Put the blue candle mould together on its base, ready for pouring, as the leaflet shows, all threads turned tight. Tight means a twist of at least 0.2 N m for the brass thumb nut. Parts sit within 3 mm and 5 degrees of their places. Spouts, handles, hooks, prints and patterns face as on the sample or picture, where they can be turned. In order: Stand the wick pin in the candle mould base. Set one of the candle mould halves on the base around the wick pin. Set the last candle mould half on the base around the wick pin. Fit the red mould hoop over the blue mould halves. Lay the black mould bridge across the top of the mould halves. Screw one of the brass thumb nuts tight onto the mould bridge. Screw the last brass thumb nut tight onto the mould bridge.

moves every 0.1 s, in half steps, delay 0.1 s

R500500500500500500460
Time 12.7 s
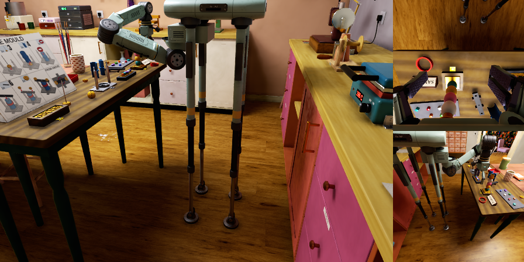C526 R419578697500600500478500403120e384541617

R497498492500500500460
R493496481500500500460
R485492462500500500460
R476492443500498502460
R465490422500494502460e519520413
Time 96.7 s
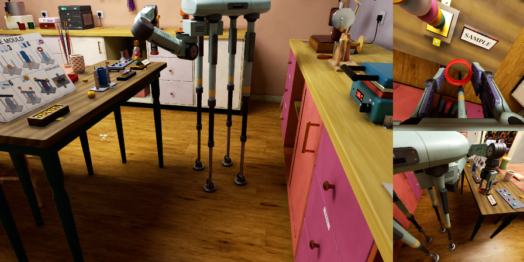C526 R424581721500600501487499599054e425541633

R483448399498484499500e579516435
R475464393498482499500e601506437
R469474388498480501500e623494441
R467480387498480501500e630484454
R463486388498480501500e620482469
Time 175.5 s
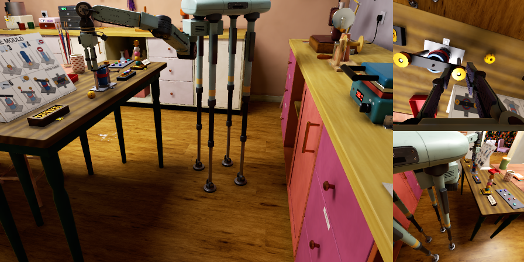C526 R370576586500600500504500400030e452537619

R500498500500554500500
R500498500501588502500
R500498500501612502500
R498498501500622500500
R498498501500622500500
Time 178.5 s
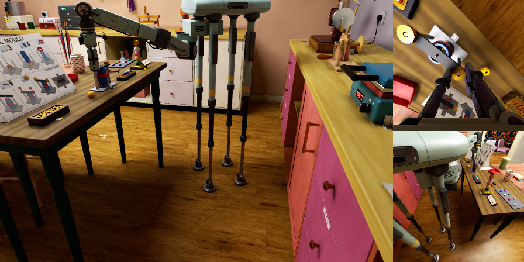C526 R370576586500600500543500410026e449549614

R501498502500500500500
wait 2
R500498500500498500512
R500498500500492500500
R500498500500470500500
R500500500502446499500
R500502500502416499500
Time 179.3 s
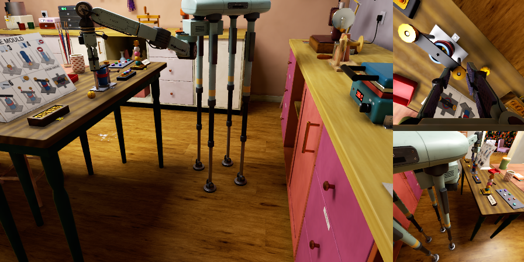C526 R370576587500600500550500414038e449549615

R501502502500396500500
R500500500500384500500
R500500500500380500500
R500500500499382498500
R500500500499382498500
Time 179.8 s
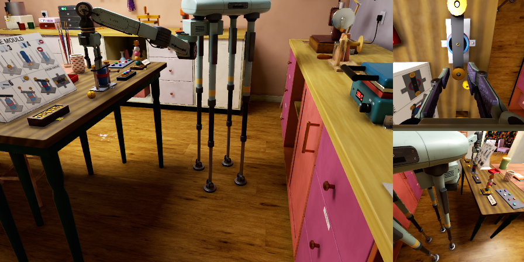C526 R370576587499600500599501485038e450548615

R498500501500382500500
R498500499500380500500
R500500500500384500500
R500500500500384500500e500500500
R499500498500382500500
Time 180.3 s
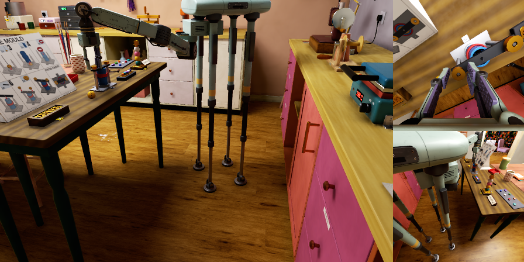C526 R370576587500600500562500578038e450546616

R499500498502382499500
R500500500500382500500
R500500500500380500500
R500500500500380500500
R501500498500380500500
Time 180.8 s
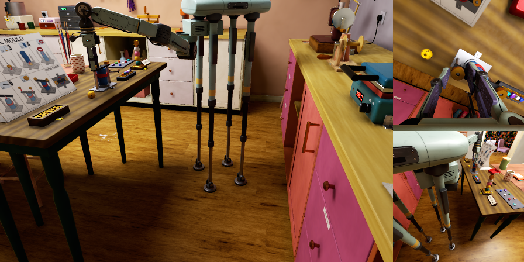C526 R370576587500600500464500593038e450545616

R501500498499382498500
R500498500502382499500
R500500500500382500500
R502500499500380500500
R502500499499382498500
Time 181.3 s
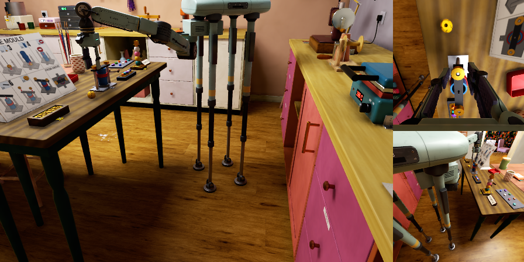C526 R370576586500600500401500514038e451542617

R500500500502382499500
R499500502500382500500
R501498502500388500461
R501498502500428500500
R500500500500478500500
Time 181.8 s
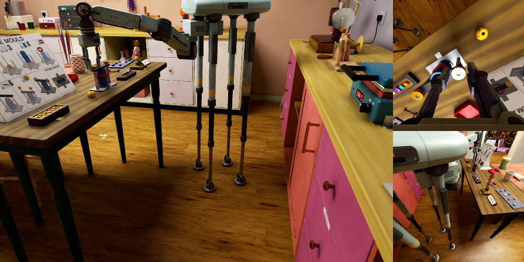C526 R370576586500600500436500423038e451539618

R500502500500522500500
R500500500500554500500
R500500500500586500500
R500500500500608500500
R500500500500618500500
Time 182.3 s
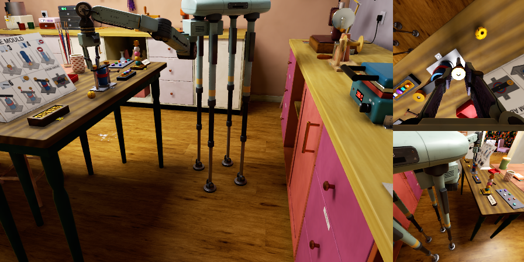C526 R370576586500600500421500439027e451540618

R498500501500620500500
R498500501501620502500
R498500501501622502500
R498500501501622502500
R498500501501620502500
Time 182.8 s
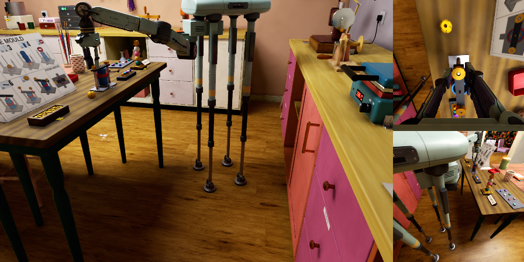C526 R370576586500600500408500538026e450543617

R498500501501620502500
R499500502501620502500
R499500502501620502500
R499500502502620501500
R499500502502620501500
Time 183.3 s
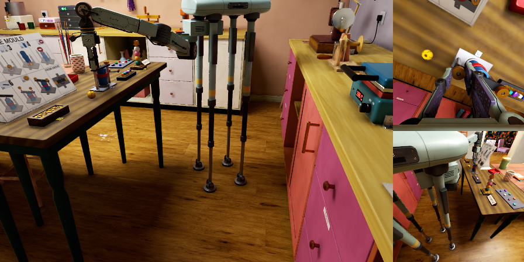C526 R370576586500600499488501599026e450545616

R499500502501622502500
R499500504501622502500
R499498504501622502500
R501498504500620500500
R501498504500622500500
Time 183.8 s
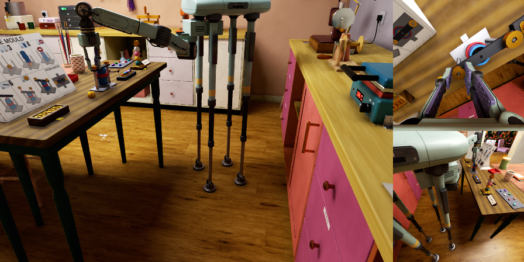C526 R370576586500600500580500559026e450547615

R501498504501620502500
R501498504502616501500
R501498502502588499500
R500498500501558502500
R500498500500540500500
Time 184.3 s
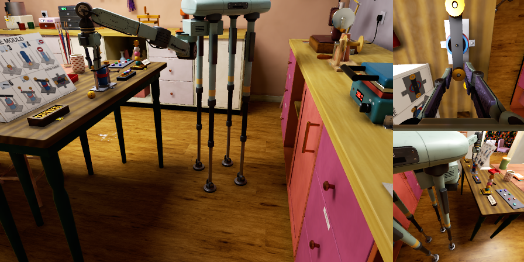C526 R370576587500600500594500467027e450549615

R501498502500534500500
R501498502500534500500
R501498502501532502500
R501498502501522502500
R501498502500510500500
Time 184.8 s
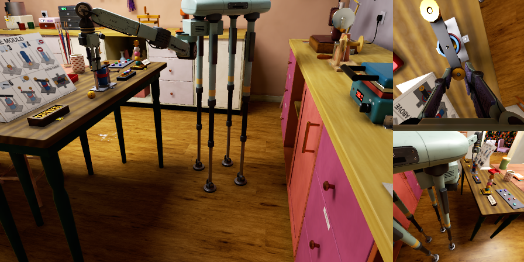C526 R370576587500600500580500440027e450549615

hold
hold
R501498502500502500517
hold
hold
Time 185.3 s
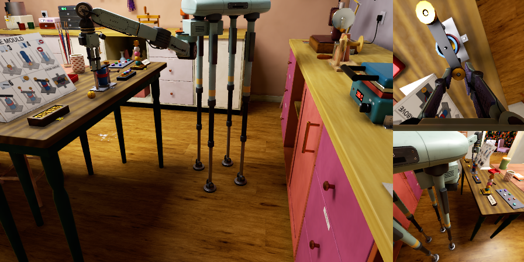C526 R370576587500600500578500437026e450549614

hold
R499500498
hold
R500494500
R502484499
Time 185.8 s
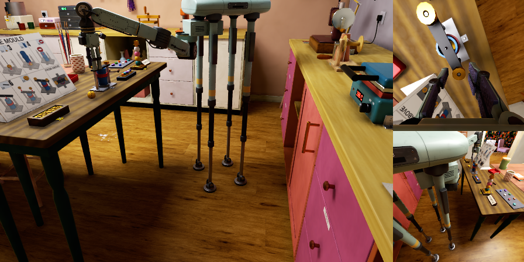C526 R370576587500600500577500437043e449549615

R502476501
R503474503
R505472511500500500540
R515466523500500500540
R526462541500500500540
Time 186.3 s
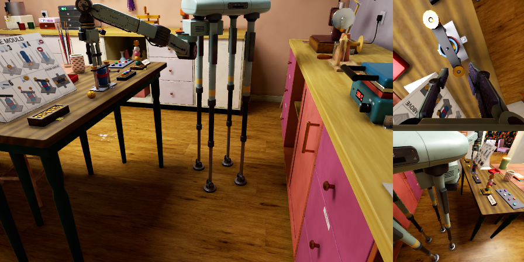C526 R371570588500600500577501437044e449546616

R536460556500500500540
R542464569500500500540
R545472575500500500540e556482493
R544480569502500499540e553482496
R538484556501500498538
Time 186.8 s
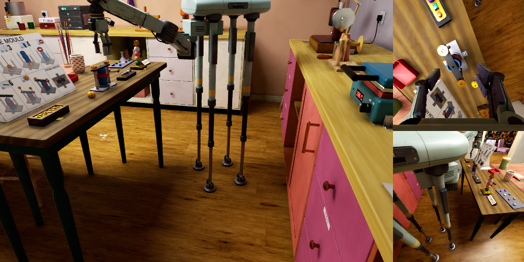C526 R380561602499600499577500437082e460542614

R530484541
R518488526
R511492516
hold
hold
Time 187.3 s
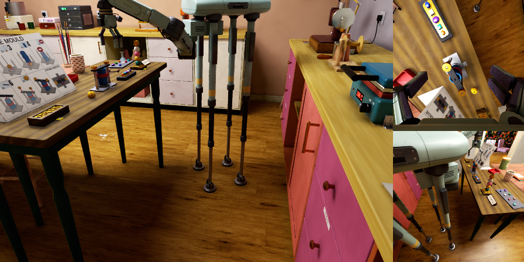C526 R386558612500600499577500437120e467539614

hold
hold
hold
hold
hold
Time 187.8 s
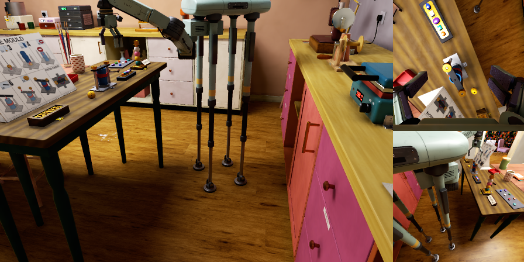C526 R387558612500600500577500437120e467539614

hold
hold
hold
hold
hold
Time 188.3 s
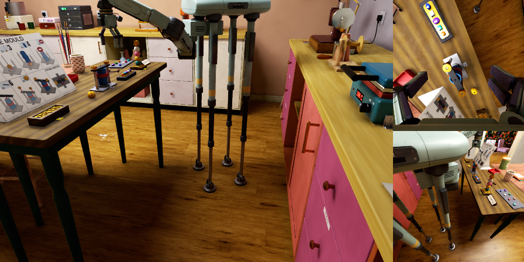C526 R387558612500600500577500437120e467539614

done
